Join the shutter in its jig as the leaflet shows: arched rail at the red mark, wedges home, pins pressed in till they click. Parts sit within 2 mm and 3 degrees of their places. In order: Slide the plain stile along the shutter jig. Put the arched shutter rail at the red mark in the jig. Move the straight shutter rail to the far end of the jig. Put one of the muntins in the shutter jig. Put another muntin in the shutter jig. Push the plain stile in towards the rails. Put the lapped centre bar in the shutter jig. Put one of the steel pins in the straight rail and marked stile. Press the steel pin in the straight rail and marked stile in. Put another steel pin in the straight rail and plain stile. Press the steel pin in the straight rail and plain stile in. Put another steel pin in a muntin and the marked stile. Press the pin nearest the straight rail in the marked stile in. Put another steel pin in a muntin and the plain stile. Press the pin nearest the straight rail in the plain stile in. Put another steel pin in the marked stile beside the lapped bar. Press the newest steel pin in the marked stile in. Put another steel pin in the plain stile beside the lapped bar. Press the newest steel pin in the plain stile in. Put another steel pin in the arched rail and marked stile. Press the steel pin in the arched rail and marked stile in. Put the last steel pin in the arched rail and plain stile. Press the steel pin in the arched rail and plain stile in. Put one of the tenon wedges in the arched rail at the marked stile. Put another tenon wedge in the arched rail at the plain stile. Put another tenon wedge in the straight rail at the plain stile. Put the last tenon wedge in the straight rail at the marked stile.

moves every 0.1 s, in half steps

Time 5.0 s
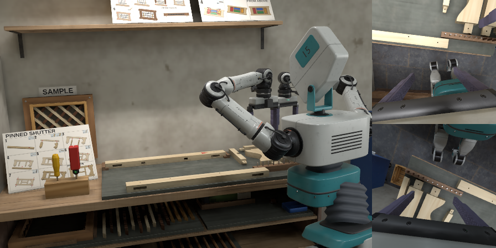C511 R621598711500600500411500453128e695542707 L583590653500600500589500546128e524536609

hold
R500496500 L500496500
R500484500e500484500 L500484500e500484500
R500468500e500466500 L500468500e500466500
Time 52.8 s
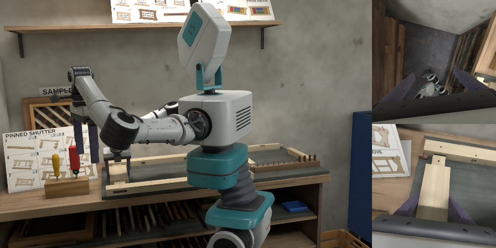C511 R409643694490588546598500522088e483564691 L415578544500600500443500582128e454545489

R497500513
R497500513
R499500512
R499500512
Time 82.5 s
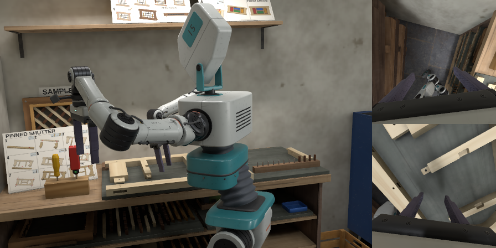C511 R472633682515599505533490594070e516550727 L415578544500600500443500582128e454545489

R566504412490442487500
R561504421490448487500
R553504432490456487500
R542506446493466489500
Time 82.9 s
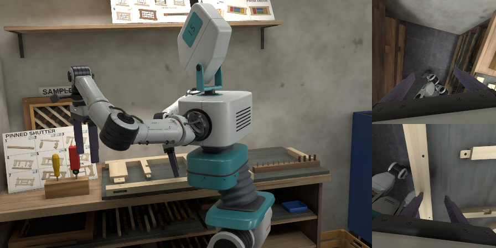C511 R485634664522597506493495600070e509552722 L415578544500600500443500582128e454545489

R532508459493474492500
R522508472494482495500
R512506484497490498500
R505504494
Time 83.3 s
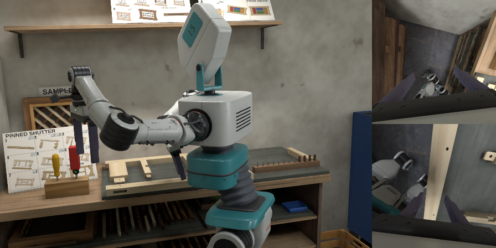C511 R490636658525597507478499598070e505554719 L415578544500600500443500582128e454545489

hold
hold
hold
hold
R497508500
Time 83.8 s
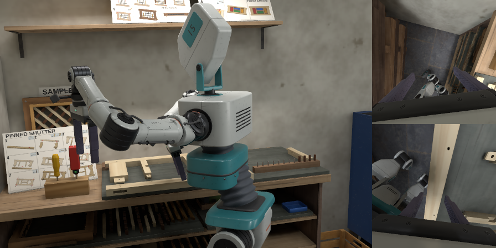C511 R490636657525597507478499598070e505554719 L415578544500600500443500582128e454545489

R496518502498502499500
R499530502
R499534502
R498528499
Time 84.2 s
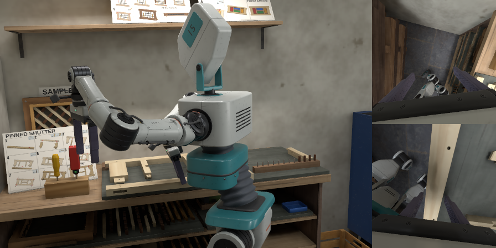C511 R490642658526596506479500598070e504558719 L415578544500600500443500582128e454545489

R500518500
R500508500
R500502500
hold
R500500500500500500460
R500500500500500500460
R500500500500500500460
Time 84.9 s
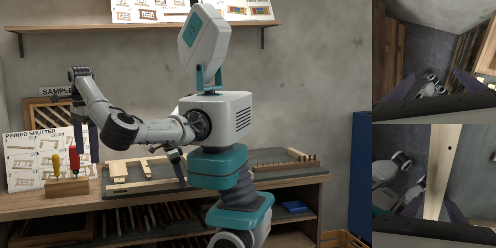C511 R490644658526596506479500598070e504559719 L415578544500600500443500582128e454545489

hold
hold
R500500500500500500460
R500500500500500500490
R500500500500500500490
R500500500500500500490
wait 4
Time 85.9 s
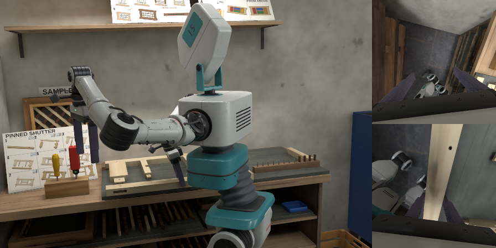C511 R490644658526597506479500598054e504559719 L415578544500600500443500582128e454545489

R498500509e505492504
R497500520
R491500541
R488500554
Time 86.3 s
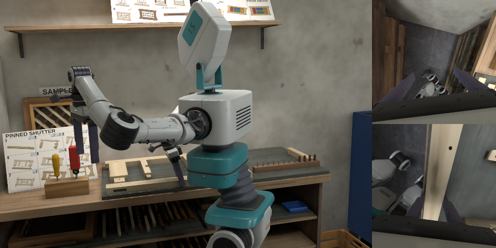C511 R489644663526596506478500598054e507558721 L415578544500600500443500582128e454545489

R487500556
R489502550502500501500
R491502538
R495500526
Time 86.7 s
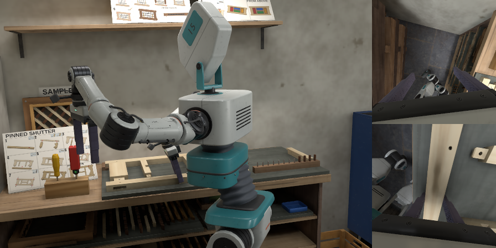C511 R487644672525597506477500597054e513557725 L415578544500600500443500582128e454545489

R495500516
hold
hold
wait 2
R499500504
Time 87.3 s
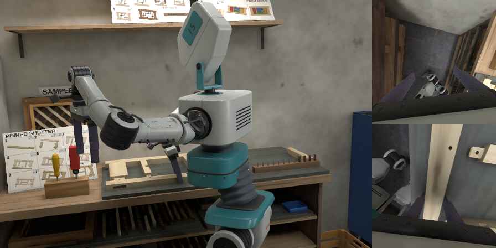C511 R486644673525597506478500597054e514557726 L415578544500600500443500582128e454545489

R498502506
R495502509
R496502512
R495502514
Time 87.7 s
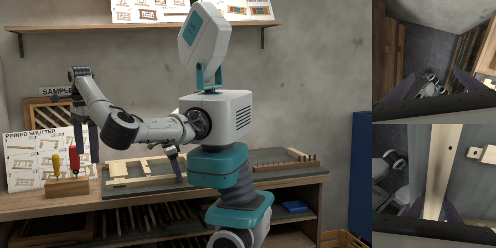C511 R486644674525597506478500597053e514557726 L415578544500600500443500582128e454545489

R496502515
R496502515
R496502515
R496502515
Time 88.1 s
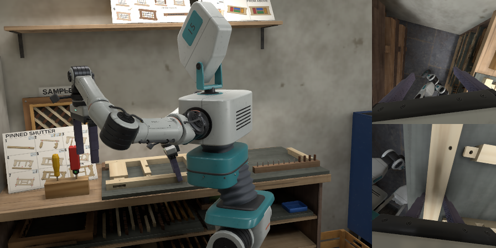C511 R485644676525597506478500597054e515557727 L415578544500600500443500582128e454545489

R496502515
R496502515
R496502515
R496502515
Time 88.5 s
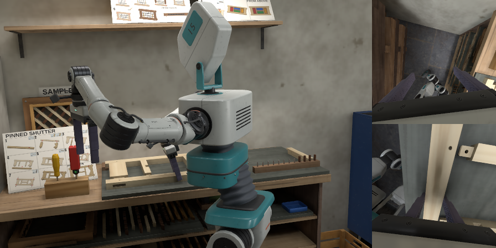C511 R485644679525597506478500597054e517557727 L415578544500600500443500582128e454545489

R496502515
R496502515
R496502515
R496502515
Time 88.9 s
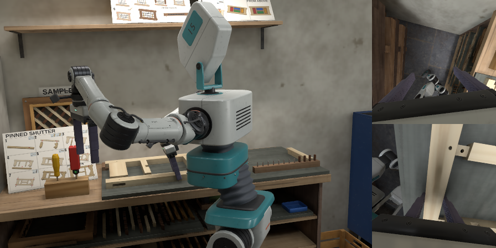C511 R484644681525597506478500598054e518557728 L415578544500600500443500582128e454545489

R496502515
R496502515501500498500
R496502515
R497502513
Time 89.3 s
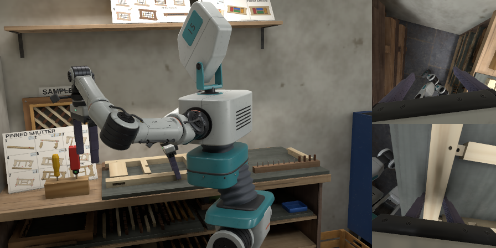C511 R484644683526596506478500597053e519556728 L415578544500600500443500582128e454545489

R496502515
R496502515
R498502516
R496502515
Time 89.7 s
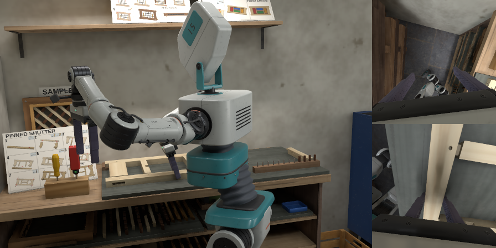C511 R483644686526596506478500597054e520556729 L415578544500600500443500582128e454545489

R496502515
R497502513
R497502513
R496502515
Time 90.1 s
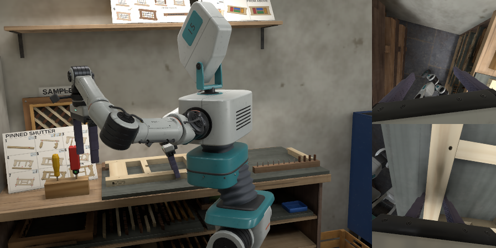C511 R483644688526596506478500598053e521556729 L415578544500600500443500582128e454545489

R497502518
hold
R499502502500500500500
hold
